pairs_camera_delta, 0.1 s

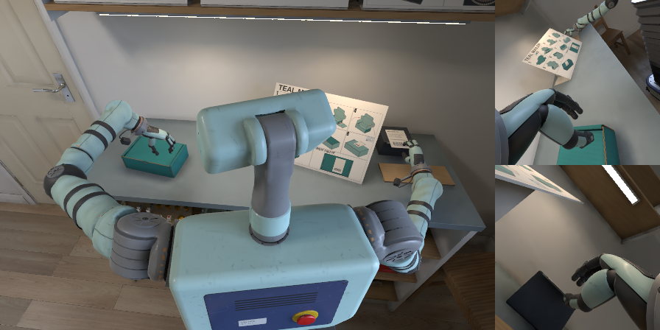R 609 -59 1080, 10 -26 96, 5 -96 -27, 24, tips 13 22 104, 17 58 105, 3 59 105. L -305 -49 1015, 1 71 70, -95 23 -22, 34, tips 13 -16 104, 18 -63 105, 4 -63 105. Base. Camera 820, -1 -71 -71

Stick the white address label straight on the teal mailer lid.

R: position x=+4 y=-14 z=+27 rotation rx=+1.6 ry=+0.7 rz=-0.1 grip=+1 thumb thumb_x=+0 thumb_y=-2 thumb_z=+0 index index_x=+0 index_y=-1 index_z=+0 middle middle_x=+0 middle_y=-1 middle_z=+0 | L: position x=+0 y=+0 z=+0 grip=-1 thumb thumb_x=+0 thumb_y=+0 thumb_z=+0 index index_x=+1 index_y=+0 index_z=+0 middle middle_x=+0 middle_y=+0 middle_z=+0 | base forward=+0 left=+0 turn_left=+0.0
